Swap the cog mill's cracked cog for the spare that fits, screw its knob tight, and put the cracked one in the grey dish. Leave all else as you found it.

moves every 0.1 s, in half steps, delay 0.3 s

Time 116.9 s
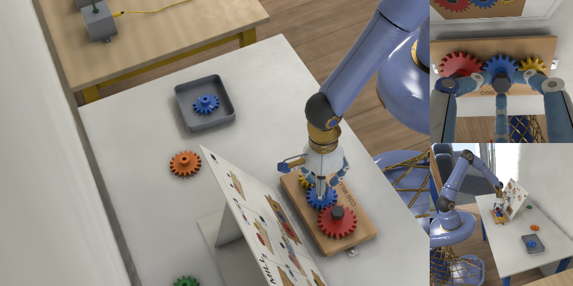C551 R522806464500600500509500600037t500474646i523514646m477513646e573685488

R500500500500396500500
R500498500500396500500
R500498500500396500500
R500500500500396500500
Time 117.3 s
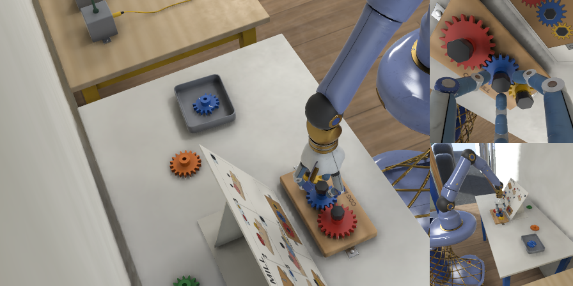C551 R522806464500600500436500576037t500474646i523514646m477513646e568683494

R500500500500394500500
R500500500500396500500
R499500502500396500500
R499500502502396501500
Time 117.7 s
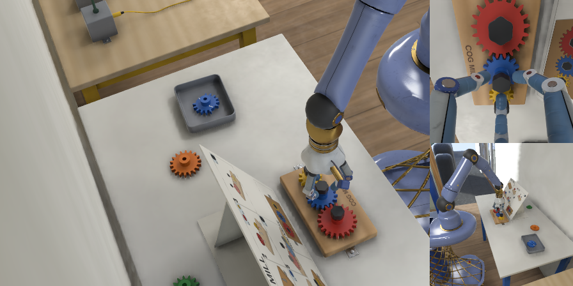C551 R522806464500600500400500507037t500474646i523514646m477513646e563682499

R500500500502396501500
R502500501501396498500
R500500500501396498500
R500498500500394500500
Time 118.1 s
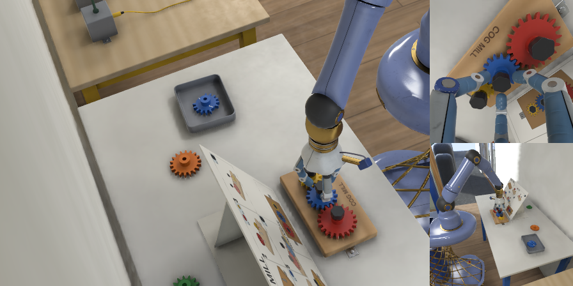C551 R522806464499600500426499433037t500474646i523514646m477513646e558683505

R500498500500396500500
R500500500502396501500
R500502500502396501500
R500500500500396500500
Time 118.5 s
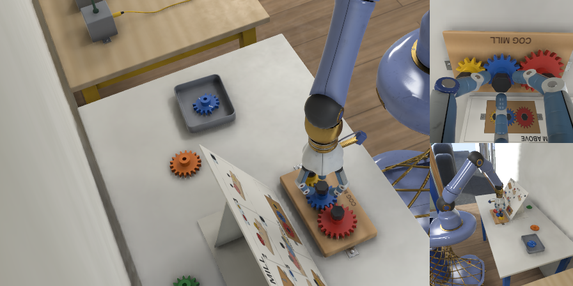C551 R522806464500600500496500400037t500474646i523514646m477513646e553684510

R500500500500396500500
R500500500500394500500
R500500500500394500500
R500500500502396501500
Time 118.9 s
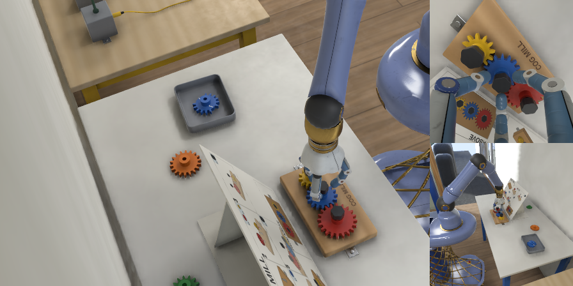C551 R522806464500600500569500427037t500474646i523514646m477513646e548686515

R500500500501396503500
R500502500500396500500
R502502501500396500500
R500504500500396500500
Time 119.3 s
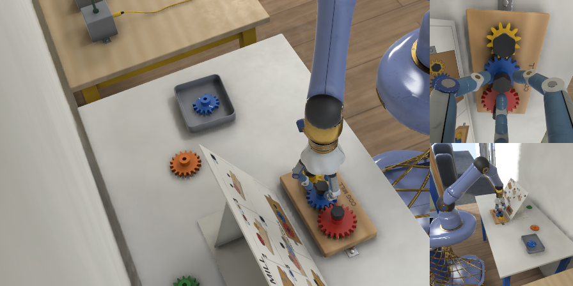C551 R522806464500600501600500499037t500474646i523514646m477513646e543689521

R500504500500412500500t500504500i496498500m504498500
R500504500500438500500i492495500e482520517
R500502500500466500500t500504500i495497500m504498500
R500500500500486500500t500504500i496498500m504498500
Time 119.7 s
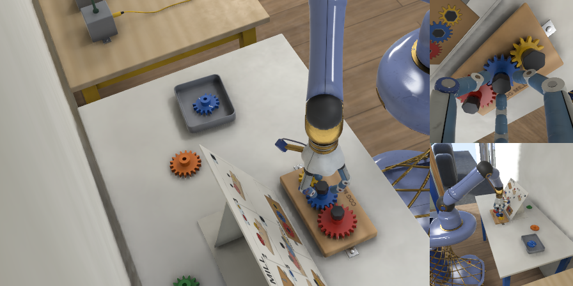C551 R522807464500600500572500570037t500474646i523514646m477513646e537694526

R500500500t500504500i501500500m504498500
Rt500504500m500499500
Rt500505498i492495497m507496497
Rt500510495i484490492m514492492
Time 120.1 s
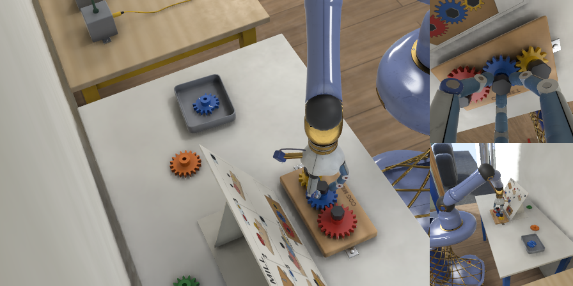C551 R522807464500600500554500584027t500479646i518511647m481511647e535696528

Ri484491492m515491492
Ri486492493
R499500502
Ri485492493
Rt500510495i485492492m515492492
Rt500511495
R500500500500504500500i484492492m516491492
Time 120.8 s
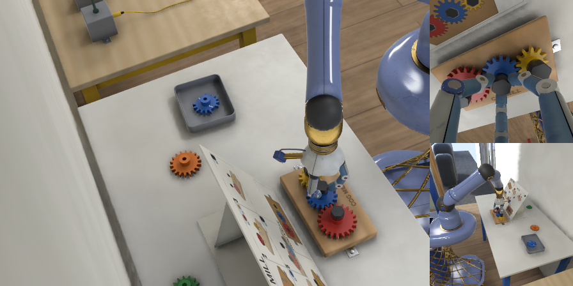C551 R522808464500600500554500584024t500480646i517510646m482510646e535697528

R500500500500518500500
R500502500500538500500t500512494i484492491m517491491
R500502500500568500500i484491491
R501502503500592500500i483491491
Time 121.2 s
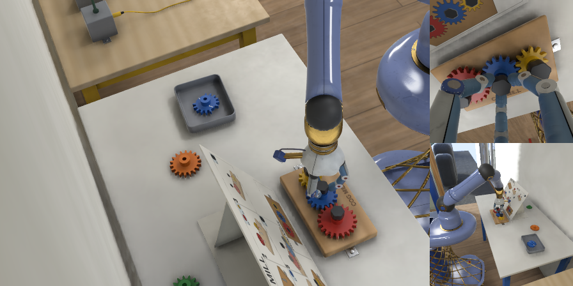C551 R522808464500600500556500583023t500480646i517510646m482510646e535696528

R501502503500602500500t500514494i481490490m519490490
R500502500498604499500m520489489
R500502500498604499500m520490489
R500500500500606500500
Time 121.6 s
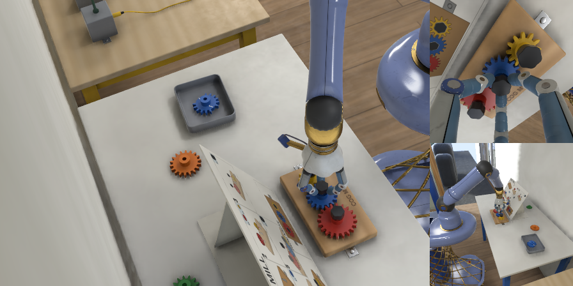C551 R522808464500600500592500540023t500480645i516510646m482510646e538693525

R500502500500606500500
R500502500500604500500
R500502500500604500500
R500502500498604499500
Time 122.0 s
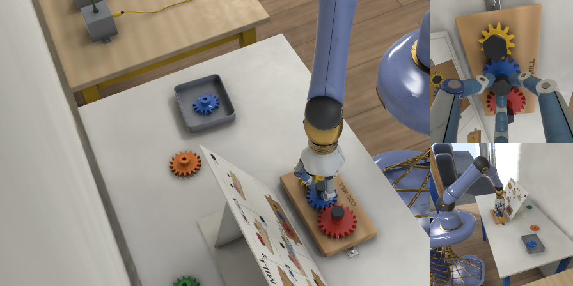C551 R522808464500600500593500462023t500481646i516510646m483510646e543689520

R499502502498604499500
R499502502500604500500
R500502500500604500500
R500502500498606499500
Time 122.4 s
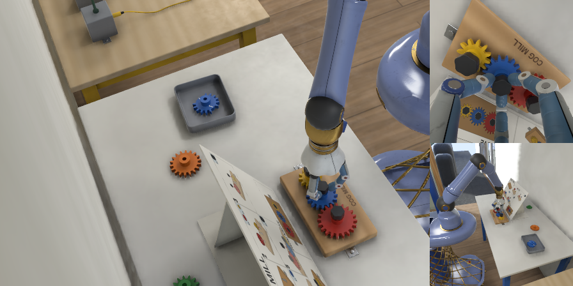C551 R522808464500600500538500407023t500481646i517510646m483510646e549686514

R499502502498606499500
R499502502501604498500
R499502502501604498500
R499502502500604500500
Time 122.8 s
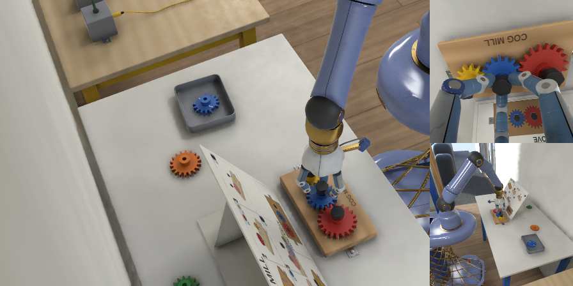C551 R522808464500600500460500408023t500481646i517510646m483511646e554684508

R499502502500604500500i479491489m518488490
R499502502500604500500
R499502502500606500500
R499502502500606500500
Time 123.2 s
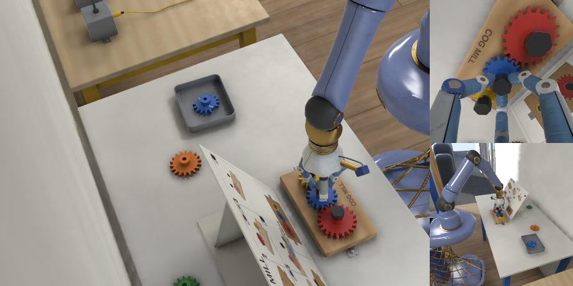C551 R522808464500600500407500464023t500481646i517510646m484511646e559683503

R499502502500604500500
R499502502500604500500
R499502502500604500500
R501502503500604500500
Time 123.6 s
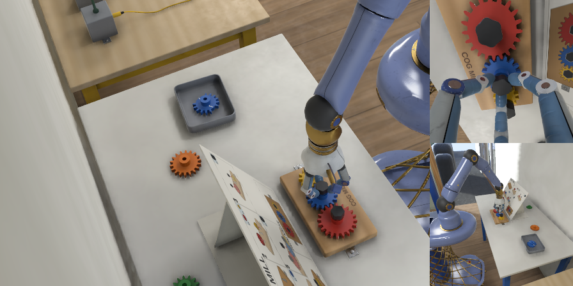C551 R522808464500600500409500542023t500481646i517510646m483509646e563684498

R501502503500604500500
R501502503500604500500t500514493i481490489m519491490
R501502503500604500500
R500502500500604500500
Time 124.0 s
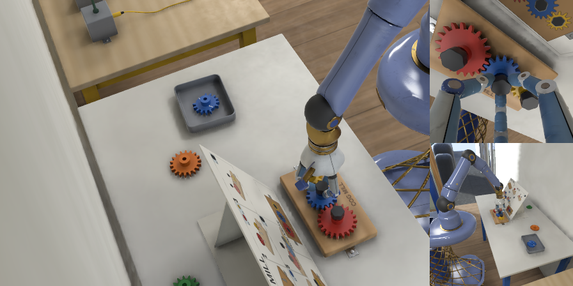C551 R522808464500600500467500594023t500480646i516510646m482509646e568684492

R500502500501604498500
R500502500501602498500t500511495i486493493m515493493
R500502500500582500500t500504499i495497498m505497498
R500502500500558500500t500499500i501500500m500499500
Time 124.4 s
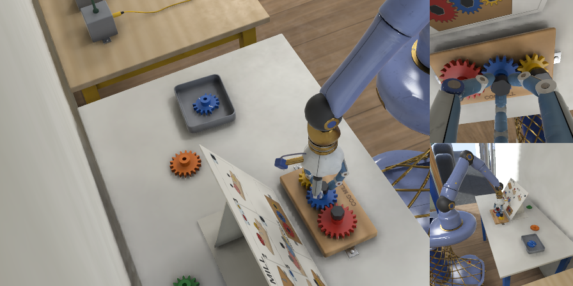C551 R522808464500600500544500590023t500480646i516510646m482509646e574686487

R500502500500532500500t500498500i501500500m499500500
Rt500498500i501501500m499500500
Rt500497500i501501500m498500500
Rt500496500i504503500m496502500
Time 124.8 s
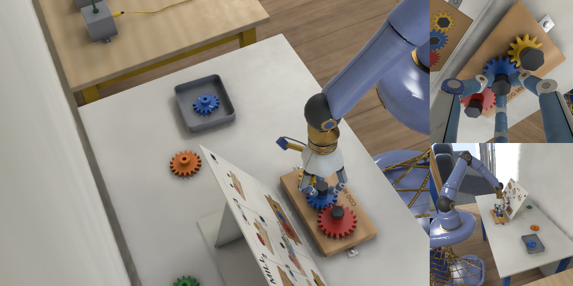C551 R522808464500600500585500553026t500479646i518511646m481510647e578689482

Rt500496500i505503500
Ri504502500m497502500
R502498501500488500500m499501500
R502496501500466500500m500501500
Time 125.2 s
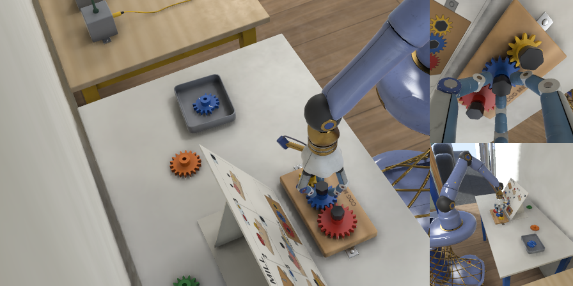C551 R521808464500600500586500552032t500475646i520512646m478512647e578689482

R499494502500440500500
R499494502502416501500
R499496502502400501500i502499501
R500496500500396500500i503499501
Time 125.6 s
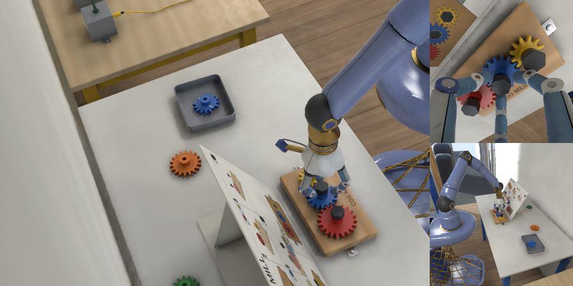C551 R522808464500600500575500566037t500474646i522514646m477513647e577688483

R500496500500394500500i501500501
R500498500500394500500i500500499
R500500500500396500500i499500500
R499498502500396500500
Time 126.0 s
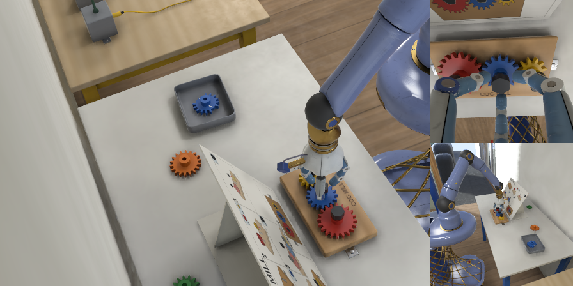C551 R522807464500600500510500600037t500474646i524513647m477513647e573685488

R499498502500396500500
R500500500500398500500
R500500500500396500500
R500500500500396500500
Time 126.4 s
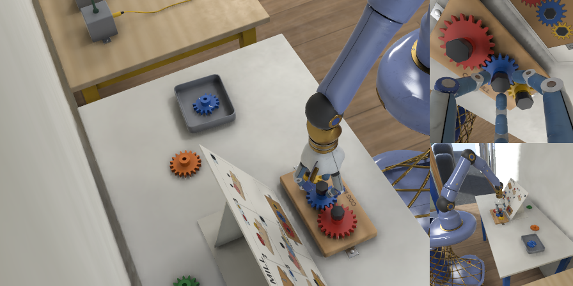C551 R522807464499600500435500576037t500474646i523513647m477513647e568683493

R500500500501396498500
R500500500503396499500
R500500500500396500500
R500500500500396500500
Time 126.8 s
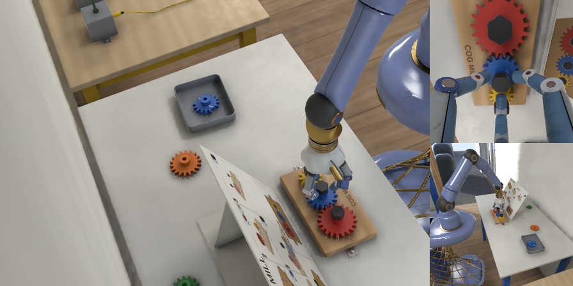C551 R522807464500600500400500508037t500474646i523513647m477513647e563683499

R499500502500396500500
R500498500500396500500
R502498501500396500500
R502500501502396501500
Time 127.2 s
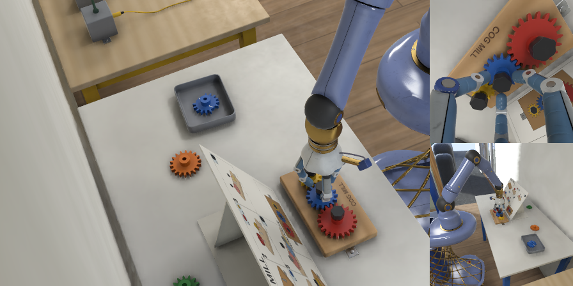C551 R522807464500600500425500434037t500474646i523513647m477513647e559683504

R500500500502396501500
R500500500500396500500
R500502500500396500500
R500502500502396501500
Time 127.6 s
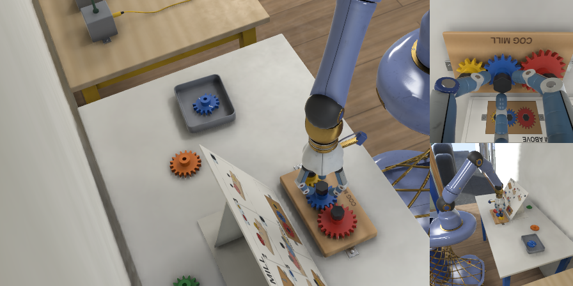C551 R522807464500600500495500400037t500474646i523513647m477513647e554684509

R500502500502396501500
R500504500500396500500
R500504500500412500500t500504501i495497500m504497500
R500504500500438500500t500509501
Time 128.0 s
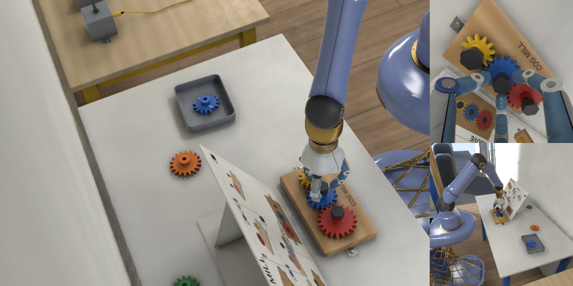C551 R522807464500600500568500427037t500474646i523513647m477513647e549686515

R500502500500466500500t500504500i495497500m505497500
R500500500500486500500t500505500i495497500m505498500
R500500500t500505498i494497498m505497498
Rt500515493i483490490m516491491
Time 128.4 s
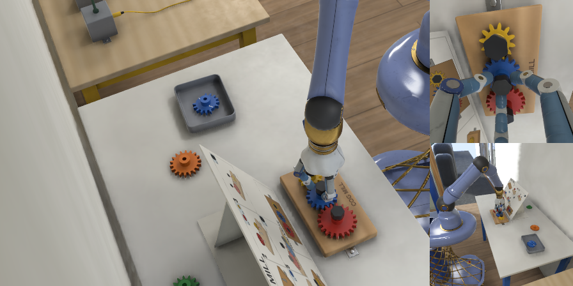C551 R522808464500600500597500476028t500479647i519511647m480511647e544689519

Rt500522488i474484482m526485483
R500500500500514500500t500520490i477485484m524487485
R500500500500536500500t500520490i476485484m524486485
R500500500500562500500t500522488i474485482m526485483
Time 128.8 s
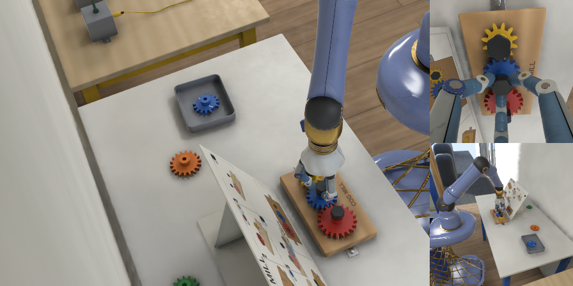C551 R522808464500600500598500479023t500481646i517510647m482510646e543689519

R502500501500588500500i473485482
R502500501498602499500m525484483
R500500500498608499500
R500500500500608500500
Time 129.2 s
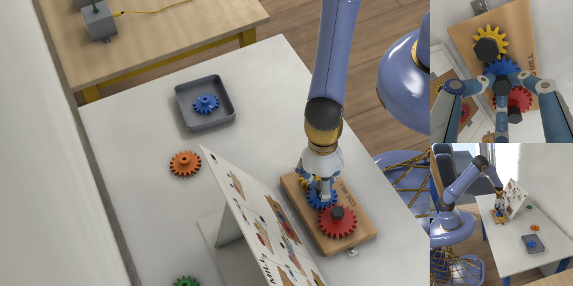C551 R522808464500600500584500446022t500482646i517509646m483511646e545688517

R500500500500608500500
R500500500498608499500
R499500502498608499500
R499500502500608500500i472485481m525483482
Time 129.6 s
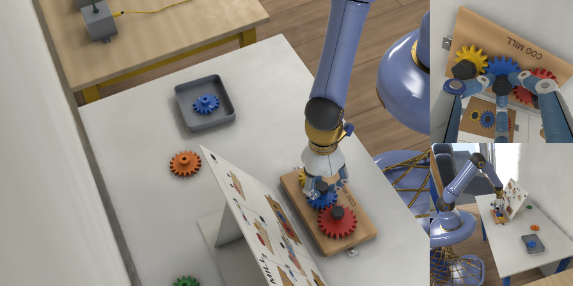C551 R522808464500600500519500402022t500482646i517509646m483511646e550685512

R500500500500608500500
R498500499500608500500
R497500501500610500500
R499500502500608500500t500523488i471485480m525482482
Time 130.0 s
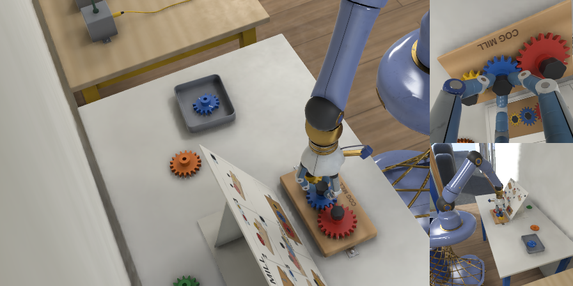C551 R522808464500600500441500419022t500482646i517509646m484511646e556684506

R499500502500608500500
R499500502500608500500
R499500502499608502500
R499500502499608502500
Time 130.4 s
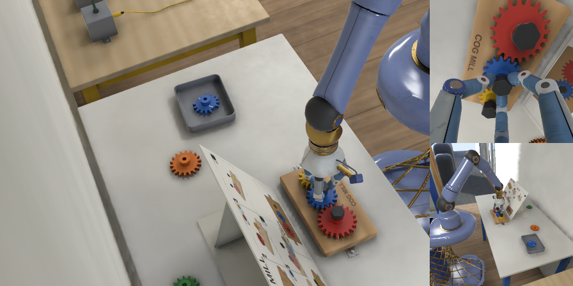C551 R522808464500600500401500489022t500482646i517509646m484510645e561684500

R498500503500608500500t500523488i471486481m524483483
R498500503500608500500
R499500502500610500500
R501500503500596500500t500522488i473486482m524484484
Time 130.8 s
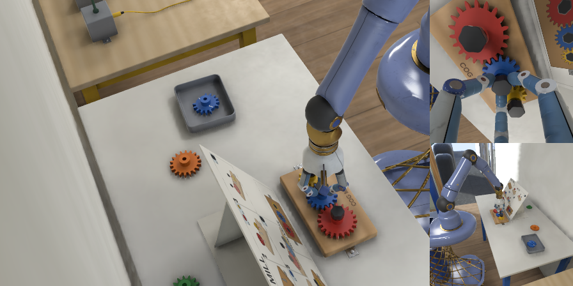C551 R522808464500600500425500566022t500481646i517509646m483510645e566684495

R501500503500574500500
R501500503500554500500
R501500503502538501500
R501500503502528501500
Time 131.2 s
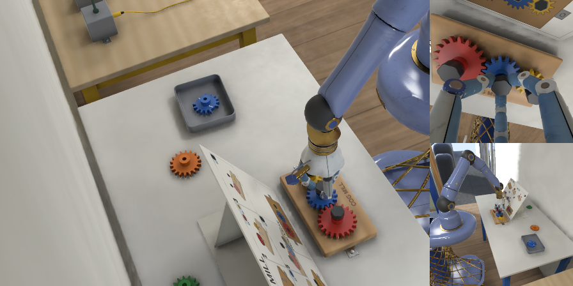C551 R522808464500600499490501600022t500481646i517509646m483509646e571685490

R499500502501526498500
R499500502501528498500
R501500503500528500500
R501500503500528500500
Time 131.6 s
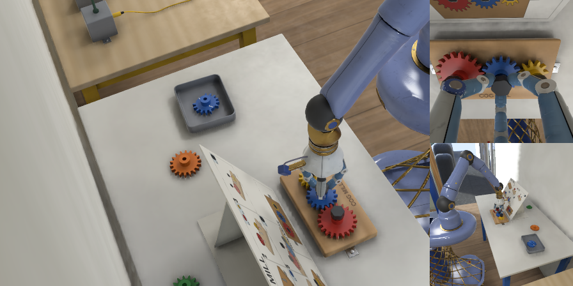C551 R522808464500600500519500598022t500481646i517509646m483509646e573686487

R499500502500528500500
R499500502500528500500
R501500503500528500500
R501500503502528501500
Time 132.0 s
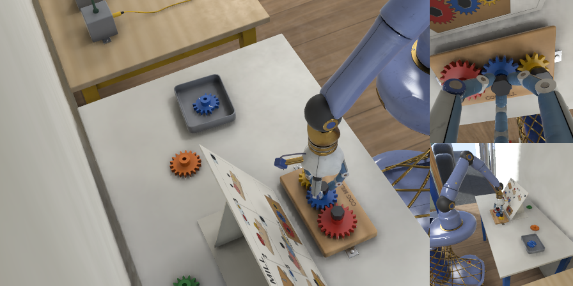C551 R522808464500600500540500592022t500481646i517509646m483510646e574687486

R499500502503528499500i472488482m522482484
R499500502501528498500
R499500502500530500500
R501500503500530500500i471491482m520479484
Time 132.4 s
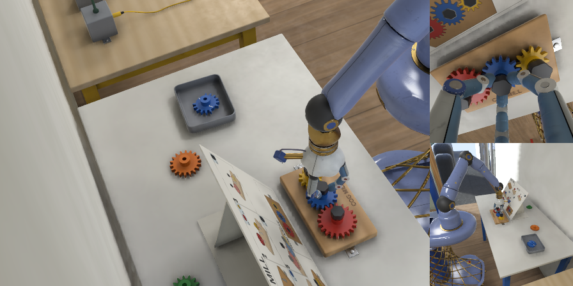C551 R522808464500600500558500581022t500481646i518507646m484511646e576688484

R501500503500530500500
R501500503500530500500
R501500503500528500500i470493482m519477484
R499500502500522500500
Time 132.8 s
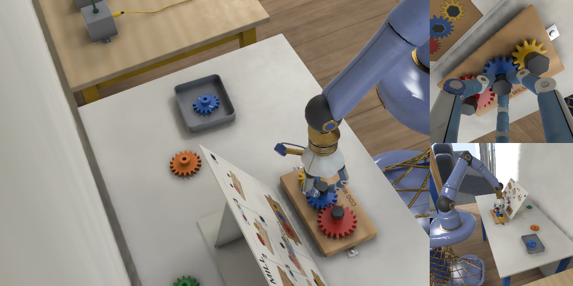C551 R522808464500600500574500567022t500481646i518506646m485512646e577689482

R501500503500512500500
Ri469494482m518474484
hold
Rt501522488i468496482m517473483
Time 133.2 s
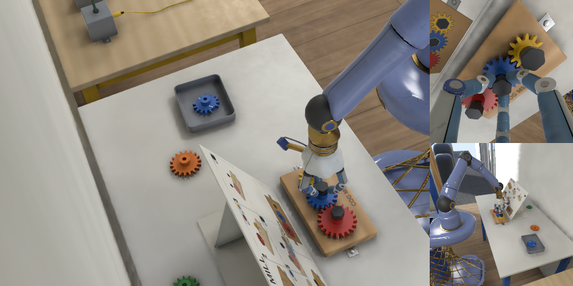C551 R522808464499600500585501553022t500482646i518506646m485513645e578689481

R502498501501496498500t500512495i484495493m511486493
R500498500501488498500t500501500i501500500m501500500
R500498500500484500500t500499500m500501500
R501498503500484500500t500499500i501501500m499501500
R501492503500488500500t500498499i501501499m499500499
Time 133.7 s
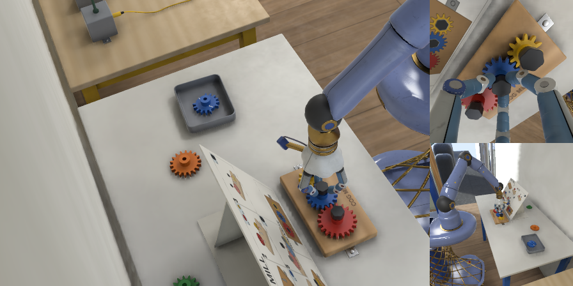C551 R522808464500600500584500554023t500481646i518506646m484513646e578689481

R500478500t500498499i502501499m498501499
R502458501500496500500t500496499i503502500m497501499
R503436502500490500500t500491500i507507501m490503501
R511422512500478500500t500486500i511510501m486505501
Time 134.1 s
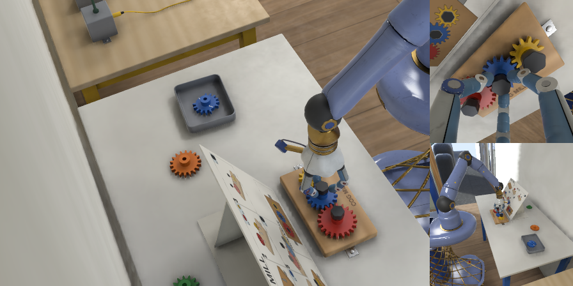C551 R522807464500600500578500563028t500478647i520507646m483515646e578688482

R528414527500464500500i510509501m488504501
R542422539503454499500t500493500i506506500
R548438543503452499500
R542454539501456498500i501502500
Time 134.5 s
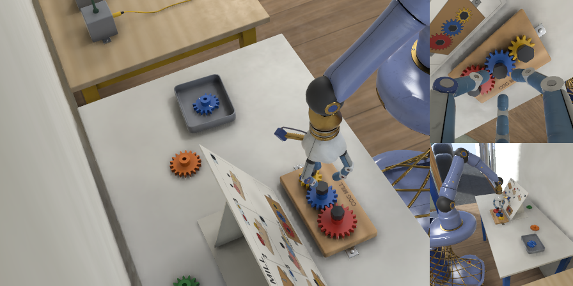C551 R523795465500600499572501570044t500469646i526512646m475517646e583681488

R530468531501460498500m499500500
R519482519503472499500
R510494507503488499500
hold
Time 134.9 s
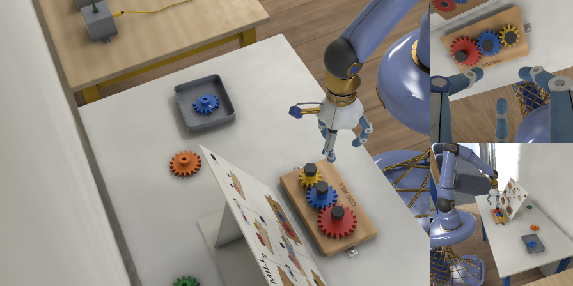C551 R532780473500600499544501590059t500462646i532518647m468519647e590670505

hold
hold
hold
hold
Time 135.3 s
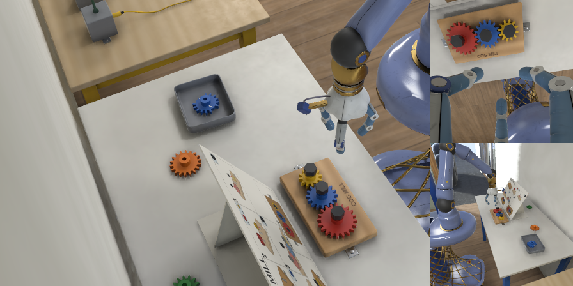C551 R535778476500600500532500595059t500462646i533519647m467519647e592667509

hold
hold
hold
hold
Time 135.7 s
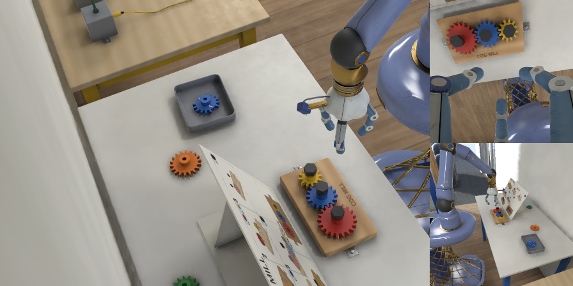C551 R535778476500600500533500595059t500462646i533519647m467519647e591668509

hold
hold
hold
hold
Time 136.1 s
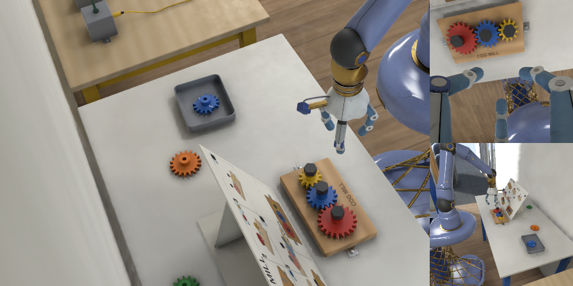C551 R535778476500600500533500595059t500462646i533519647m467519647e591668509

done
